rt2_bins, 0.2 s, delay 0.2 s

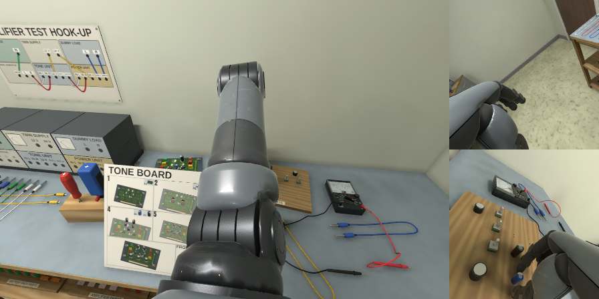R -17 -687 35, -5 0 -100, -83 55 4, 9, tips 16 28 123, 25 64 125, 6 44 75, -13 40 66. L 556 242 384, 0 0 -100, -100 0 0, 96, tips 17 13 122, 29 -106 123, 6 -107 125, -18 -107 121. Base. Head -83 35. Camera 61 -87 608, 10 -81 -58, -99 -12 0

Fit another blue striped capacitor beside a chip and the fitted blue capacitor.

0 128 128 128 128 128 128 255 128 131 128 128 124 127 128 128 128 128 128 128 128 128 128 128 128 128 0 128 128 128 128 128 128 128 128 128 128 128 128 128 128 128 128 128
